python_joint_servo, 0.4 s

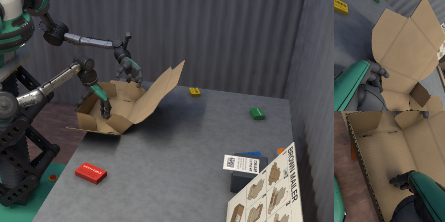R joints 35 28 -52 111 37 -93 21, 374 -50 820, -32 -24 -92, 74 54 -40, 96, tips 15 -8 122, 21 105 125, 4 106 125, -13 107 122, -28 103 103. L joints 6 32 -10 99 90 -49 37, 482 120 887, -5 -99 -16, -92 -1 38, 53, tips 15 0 124, 16 -94 126, 7 -44 74, -9 -40 66, -22 -39 59. Torso joints 281. Base. Camera 899 -1416 1727, -14 84 -53, 98 19 4
right.servo_j([0.605, 0.489, -0.915, 1.944, 0.638, -1.615, 0.373])
right.gripper.move(0.096)
right.move_thumb(0.015, -0.008, 0.122)
right.move_index(0.021, 0.105, 0.125)
right.move_middle(0.004, 0.106, 0.125)
right.move_ring(-0.013, 0.107, 0.122)
right.move_little(-0.028, 0.103, 0.103)
left.servo_j([0.096, 0.557, -0.169, 1.729, 1.571, -0.855, 0.654])
left.gripper.move(0.053)
left.move_thumb(0.015, 0.000, 0.124)
left.move_index(0.016, -0.094, 0.126)
left.move_middle(0.007, -0.044, 0.074)
left.move_ring(-0.009, -0.040, 0.066)
left.move_little(-0.022, -0.039, 0.059)
torso.move(0.281)
base.move(0.000, 0.000, 0.000)

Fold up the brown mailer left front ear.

right.servo_j([0.607, 0.481, -0.919, 1.913, 0.653, -1.623, 0.362])
right.move_thumb(0.014, -0.008, 0.123)
right.move_index(0.021, 0.106, 0.125)
right.move_middle(0.004, 0.112, 0.125)
right.move_little(-0.028, 0.104, 0.103)
left.servo_j([-0.114, 0.378, -0.023, 1.730, 1.808, -0.834, 0.029])
left.move_index(0.014, -0.093, 0.126)
left.move_middle(0.006, -0.044, 0.075)
left.move_ring(-0.010, -0.040, 0.065)
left.move_little(-0.021, -0.038, 0.059)
